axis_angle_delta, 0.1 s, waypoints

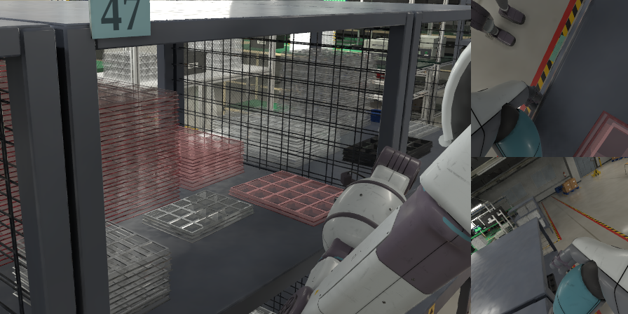R 440 -339 1434, 80 -29 -52, -40 -91 -9, 119, tips 21 -14 152, 30 130 154, 6 130 155. L 542 -266 798, 75 -43 -50, 43 -25 87, 119, tips 22 27 144, 30 -143 145, 6 -143 146. Camera -20 819 1363, 61 -73 -30, -76 -65 2

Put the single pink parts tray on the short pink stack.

right position: 0.0 -0.1 0.0
left position: 0.0 0.6 0.0; rotation: 0.40 0.91 -0.11 0.2; thumb: 0.0 0.0 0.0; index: 0.0 -0.1 0.1; middle: 0.0 0.0 0.0
